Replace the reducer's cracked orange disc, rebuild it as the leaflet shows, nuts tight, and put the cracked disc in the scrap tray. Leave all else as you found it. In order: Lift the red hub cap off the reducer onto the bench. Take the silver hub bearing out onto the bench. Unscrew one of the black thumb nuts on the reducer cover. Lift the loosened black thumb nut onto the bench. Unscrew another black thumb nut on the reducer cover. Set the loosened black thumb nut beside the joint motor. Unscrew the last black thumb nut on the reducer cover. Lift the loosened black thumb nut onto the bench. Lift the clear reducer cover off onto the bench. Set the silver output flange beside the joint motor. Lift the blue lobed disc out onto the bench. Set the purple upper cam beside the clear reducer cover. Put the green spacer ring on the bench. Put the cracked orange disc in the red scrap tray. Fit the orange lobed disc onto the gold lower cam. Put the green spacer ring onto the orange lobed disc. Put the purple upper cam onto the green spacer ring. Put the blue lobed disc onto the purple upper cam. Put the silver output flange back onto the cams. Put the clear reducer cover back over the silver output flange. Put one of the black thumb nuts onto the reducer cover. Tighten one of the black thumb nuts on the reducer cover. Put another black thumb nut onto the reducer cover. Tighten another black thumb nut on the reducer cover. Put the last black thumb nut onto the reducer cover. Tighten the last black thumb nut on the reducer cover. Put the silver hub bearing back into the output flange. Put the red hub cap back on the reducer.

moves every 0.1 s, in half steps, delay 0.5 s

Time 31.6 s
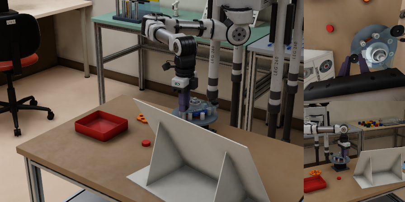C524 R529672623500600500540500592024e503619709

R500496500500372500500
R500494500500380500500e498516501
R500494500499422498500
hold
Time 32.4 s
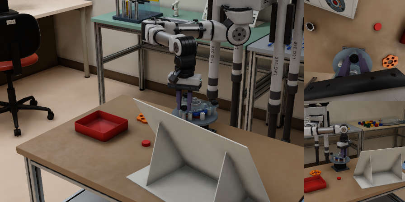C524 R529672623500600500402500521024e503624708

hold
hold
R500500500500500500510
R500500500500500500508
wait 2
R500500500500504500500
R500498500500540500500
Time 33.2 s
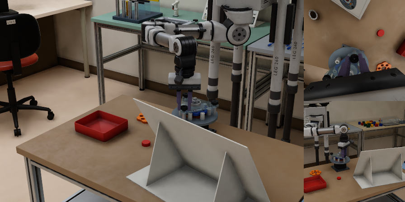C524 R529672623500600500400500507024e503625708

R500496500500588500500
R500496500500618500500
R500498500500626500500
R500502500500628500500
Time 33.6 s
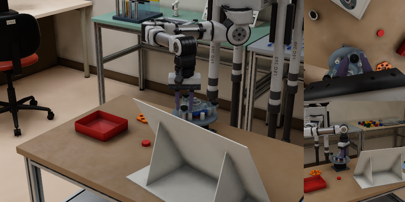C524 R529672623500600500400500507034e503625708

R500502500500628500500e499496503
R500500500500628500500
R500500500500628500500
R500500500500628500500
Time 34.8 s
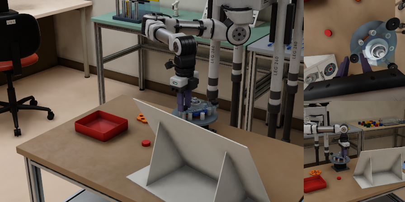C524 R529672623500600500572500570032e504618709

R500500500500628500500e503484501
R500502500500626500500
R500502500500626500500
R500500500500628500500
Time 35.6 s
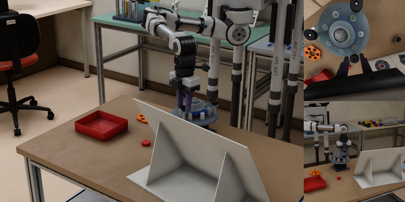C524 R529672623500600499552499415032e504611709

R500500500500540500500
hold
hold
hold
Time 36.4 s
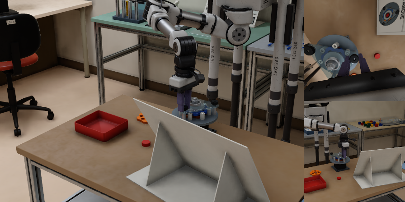C524 R529672623500600499432499427025e507604709

R501498502500374500500
R501498502500372500500
R501498502500372500500
R501498502500372500500
R501498502500372500500
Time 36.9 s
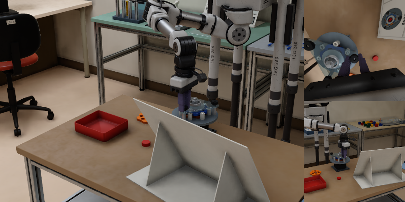C524 R529672623500600499450499413024e506604709

R501498502500372500500
R501498502500372500500
R501496502500372500500e496524501
R501496502500372500500
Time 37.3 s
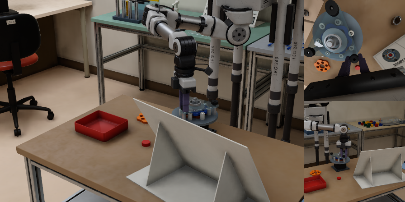C524 R529672623500600499536500407024e505609709

R499496503500372500500
R499496503500374500500
R499496503500374500500
R499496503500372500500
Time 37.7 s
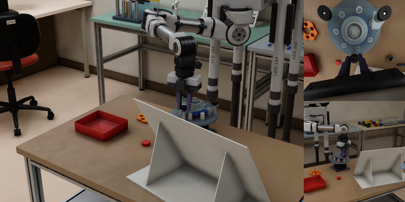C524 R529672622500600500595500470024e504613709

R498496501500372500500
R498496501500372500500
R498496501500372500500
R498496501500372500500
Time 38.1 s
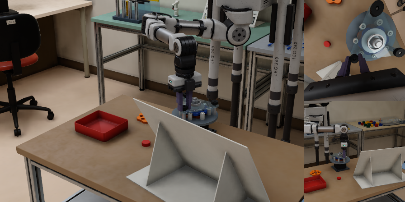C524 R529672623500600500583501556024e504618709

R498494501500372500500
R498494501500372500500
R500494500500374500500
R500494500500374500500
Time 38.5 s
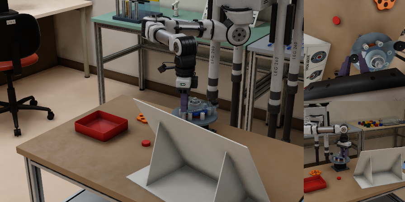C524 R529672623500600500508501600024e503620709

R500494500500380500500
R500494500500422500500
R500494500500468500500
hold
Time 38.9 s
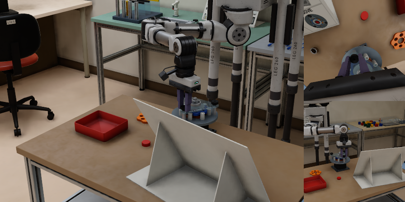C524 R529672623500600499427500568024e503623709

hold
R500500500
hold
hold
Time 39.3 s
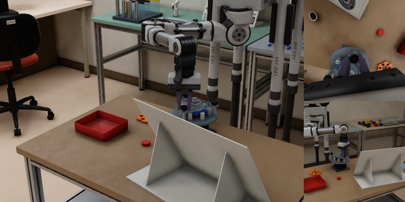C524 R529672623500600500400500508024e503624708

hold
R500500500500500500510
R500500500500500500508
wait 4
R500500500500502500500
R500498500500540500500
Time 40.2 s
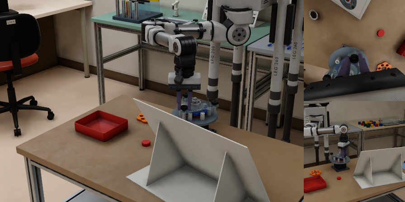C524 R529672623500600500400500507024e503624708

R500496500500588500500
R500496500500618500500
R500498500500626500500
R498500501500628500500
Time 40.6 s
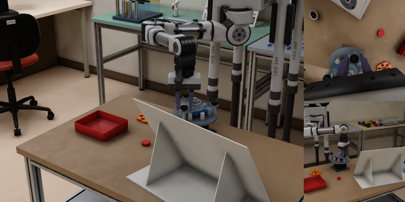C524 R529672623500600500400500507032e503624708

R498500501500628500500e501490502
R500500500500628500500
R502500499500628500500
R500500500500628500500
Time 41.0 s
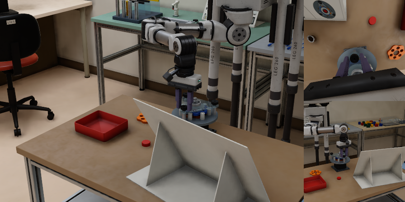C524 R529672623500600499423500563032e503622708

R500500500500628500500
R500502500500628500500e501488502
R500500500500628500500
R501500502500628500500
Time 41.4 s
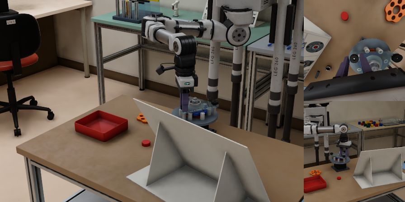C524 R529672623500600499501501600032e503620709

R500500500500628500500
R500500500500626500500
R500500500500626500500e502484503
R500500500500628500500
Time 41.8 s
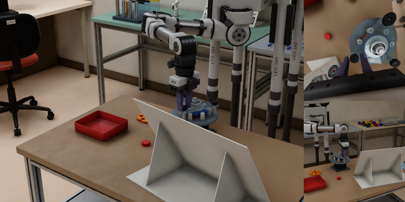C524 R529672623499600500579501561032e504616709

R498502501500628500500
R500500500500628500500
R500500500500628500500e504480502
R500500500500628500500
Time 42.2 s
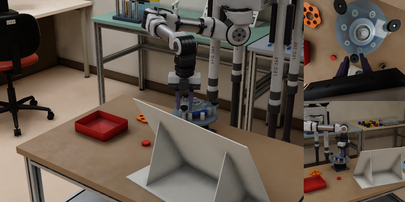C524 R529672623500600500597500477032e504613709

R500502500500628500500
R500500500500628500500
R500500500500624500468
R500500500500586500500
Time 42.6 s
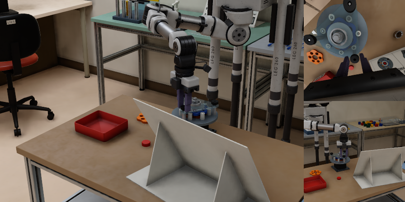C524 R529672623500600500542500409032e505608709

R500500500502538499500
hold
hold
R500500500500500500500
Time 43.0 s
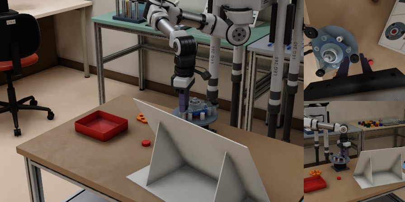C524 R529672623500600499455499411032e507603709

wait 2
R500498500500450500500
R500498500500400500500
R501498502500374500500
R501498502500374500500e489534502
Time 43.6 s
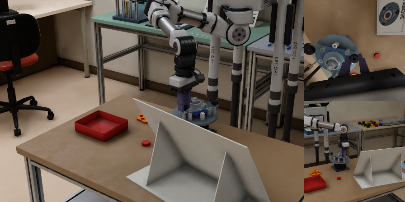C524 R529672623500600500432499426024e508600709

R501498502500372500500
R501498502500372500500
R501498502500372500500
R501498502500372500500
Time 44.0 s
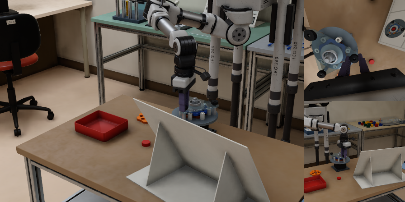C524 R529672623500600500470500404024e507602709

R501498502500372500500
R501496502500372500500
R499496503500372500500
R499496503500372500500
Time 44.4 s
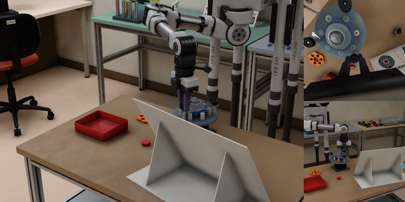C524 R529672622499600499556500417024e505609709

R499496503500372500500
R499496503500374500500
R499496503500374500500
R499496503500372500500
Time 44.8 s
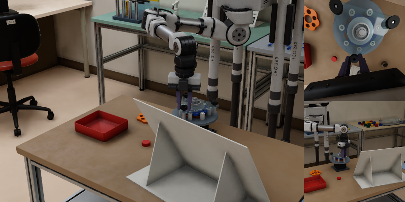C524 R529672622500600499600500492024e504613709

R498496501500372500500
R498496501500372500500
R498494501500372500500
R498494501500372500500
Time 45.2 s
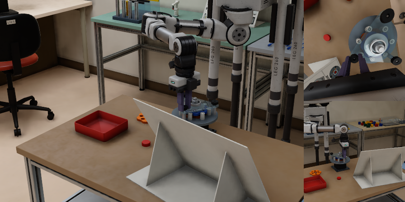C524 R529672622500600499569501573024e504617709

R498494501500372500500
R498494501499372498500
R498494501499372498500
R499494498499382498500
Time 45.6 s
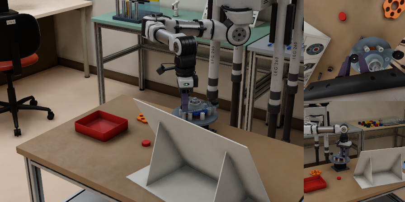C524 R530672623500600500486500599024e503620708

R499494498499422498500
hold
hold
hold
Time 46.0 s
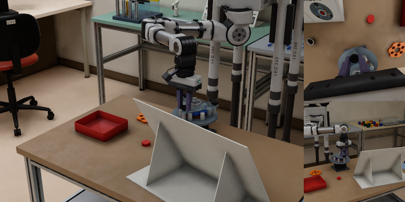C524 R529672623500600500414500550024e503622708

R500500500500500500500
hold
hold
hold
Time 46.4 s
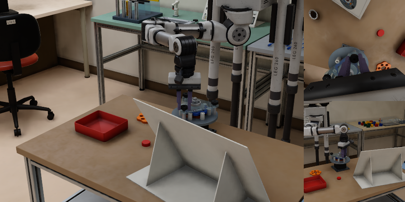C524 R529672623500600500400500507024e503624708

R500500500500500500510
R500500500500500500508
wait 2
R500498500500520500500
R500496500500566500500
R500496500500606500500
R500498500500624500500
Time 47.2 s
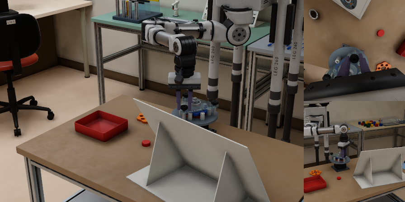C524 R529672623500600500400500506034e503624708

R500500500500628500500
R500500500500628500500
R500500500500628500500e501490502
R500500500500628500500
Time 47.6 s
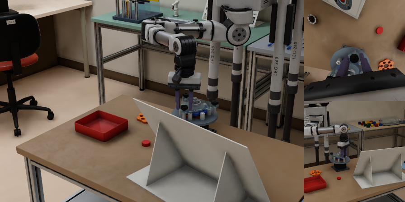C524 R529672623500600500403500525032e503623708

R500500500500628500500
R500500500500628500500
R500500500500626500500e501488502
R498500501500626500500
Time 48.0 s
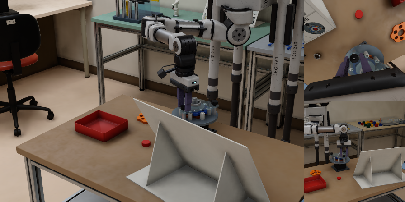C524 R529671623500600500458500591032e503620709

R500502500500628500500
R500502500500628500500
R500500500500628500500
R500498500500628500500
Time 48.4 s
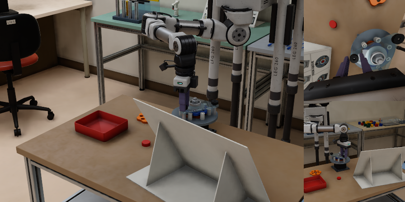C524 R529671623500600500545500589032e504617709

R500500500500628500500
R500500500500628500500e504482499
R500500500500626500500
R500500500500626500500
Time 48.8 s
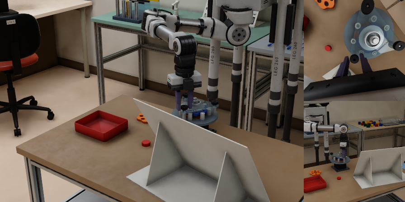C524 R529672623500600500598500521032e504613709

R500500500500628500500
R501500502502628499500
R500502500502628499500
R500500500500628500500e509474499
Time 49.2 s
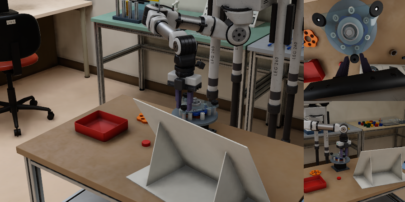C524 R529672623500600499577500436032e505609710

R500500500500610500468
R500500500500562500500
R500500500500522500500
hold
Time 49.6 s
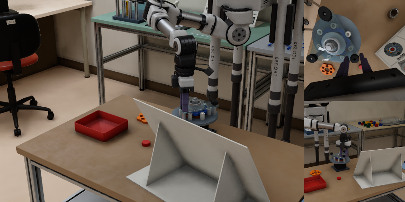C524 R529672623500600500499500400032e507603710

hold
hold
hold
hold
